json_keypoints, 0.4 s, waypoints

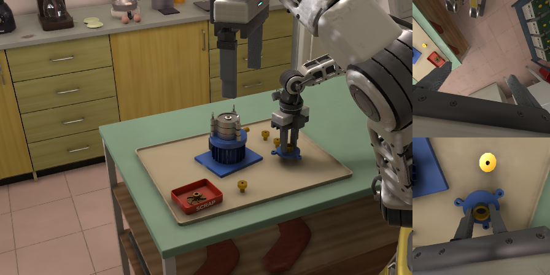R 372 -374 57, 0 0 -100, -53 -85 0, 29. L 321 244 530, 0 0 -100, 0 100 0, 110. Base. Camera 110 899 804, 34 -81 -49, -93 -37 -3
{"right": {"points": [372.5, -374.2, 176.9, 385.2, -352.8, 56.9, 359.1, -394.8, 56.8]}, "left": {"points": [321.3, 244.1, 649.6, 321.1, 309.1, 529.6, 321.2, 179.1, 529.7]}, "base": [0.0, 0.0, 0.000]}

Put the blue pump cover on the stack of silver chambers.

{"right": {"points": [389.4, -368.6, 302.6, 399.8, -351.2, 182.7, 379.0, -384.9, 182.5]}, "left": {"points": [320.8, 244.6, 649.7, 320.7, 309.5, 529.6, 320.8, 179.5, 529.7]}, "base": [0.1, -0.1, 0.000]}
